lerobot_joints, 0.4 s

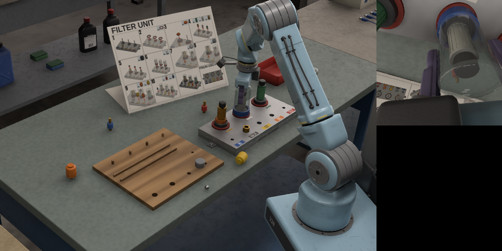R joints 67 37 -27 99 6 57 93, 96 -522 950, 0 0 -100, 54 84 0, 51. Torso joints 512. Base. Camera 802 1040 1918, -26 -80 -55, -96 29 4
{"j1.pos": 67.4, "j2.pos": 37.0, "j3.pos": -27.3, "j4.pos": 99.0, "j5.pos": 6.1, "j6.pos": 57.4, "j7.pos": 93.5, "grip.pos": 71, "t1.pos": 511.7, "forward.pos": 0.0, "left.pos": 0.0, "turn_left.pos": 0.0}

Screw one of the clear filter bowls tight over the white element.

{"j1.pos": 58.4, "j2.pos": 38.8, "j3.pos": -41.9, "j4.pos": 102.9, "j5.pos": 16.7, "j6.pos": 59.5, "j7.pos": 129.1, "grip.pos": 60, "t1.pos": 510.9, "forward.pos": -0.1, "left.pos": -0.1, "turn_left.pos": 0.0}
